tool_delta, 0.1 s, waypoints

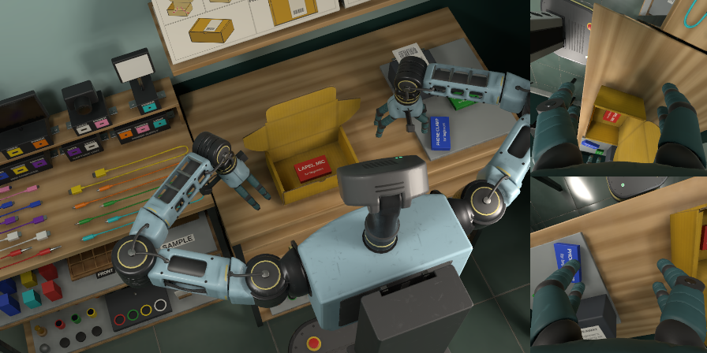R 235 1564 964, -1 100 0, -100 -1 -7, 102, tips 19 -59 131, 19 59 131, -19 59 131, -19 -59 132. L -169 1562 807, 25 97 8, -62 9 78, 112, tips 19 66 132, 19 -66 131, -19 -66 131, -19 66 131. Base. Camera 2504, -7 88 47, 100 8 0

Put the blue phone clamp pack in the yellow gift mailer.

R481399516502500513500t500499500i500500500m500500500r500500500 L500500500t500500500i500500500m500500500r500500500 B500500500
